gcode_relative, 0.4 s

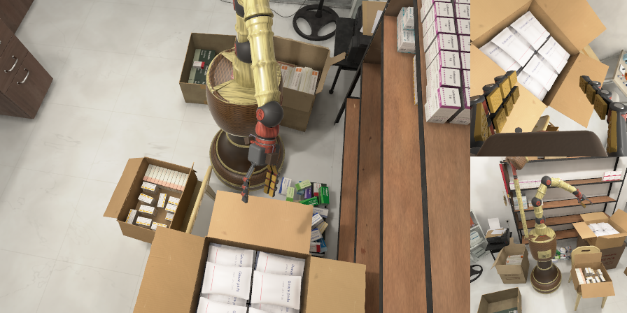R 170 -666 1249, -2 -71 -71, -67 -52 53, 97. Base. Camera 212 -1007 2323, -12 39 -91, 98 18 -5

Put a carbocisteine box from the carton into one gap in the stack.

G91 G1 X-56.5 Y-29.0 Z-3.7 A2.6 B-15.1 C-15.0 S97.0
